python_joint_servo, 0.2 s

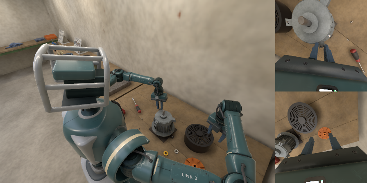R joints 89 63 -81 93 -90 98 -140, 476 -361 253, 0 1 -100, -16 -99 -1, 50. L joints 88 21 -95 83 -82 78 83, 484 26 175, -9 -18 -98, -38 92 -14, 20. Torso joints 444. Base. Camera -29 -423 869, 46 64 -61, 76 -64 -10
right.servo_j([1.548, 1.097, -1.410, 1.626, -1.565, 1.705, -2.451])
right.gripper.move(0.050)
left.servo_j([1.540, 0.361, -1.652, 1.452, -1.425, 1.355, 1.449])
left.gripper.move(0.020)
torso.move(0.444)
base.move(0.000, 0.000, 0.000)

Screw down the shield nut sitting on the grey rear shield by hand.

left.servo_j([1.551, 0.355, -1.671, 1.441, -1.406, 1.349, 1.986])
